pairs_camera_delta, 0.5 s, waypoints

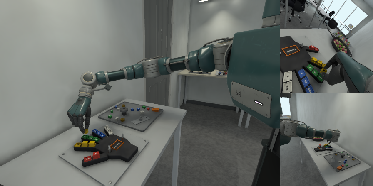R -240 157 590, 3 97 24, -19 24 -95, 3, tips 15 34 124, 16 58 125, 6 45 62, -10 43 56, -22 42 51. Base. Camera 407, -3 -95 -31

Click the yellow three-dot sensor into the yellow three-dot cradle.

position x=-19 y=+24 z=-35 rotation rx=+0.2 ry=-6.6 rz=-1.8 grip=-3 thumb thumb_x=+1 thumb_y=+9 thumb_z=-3 index index_x=+1 index_y=-9 index_z=-3 middle middle_x=+0 middle_y=+0 middle_z=+0 ring ring_x=+0 ring_y=+0 ring_z=+0 little little_x=+1 little_y=-1 little_z=+1 | base forward=+0 left=+0 turn_left=+0.0
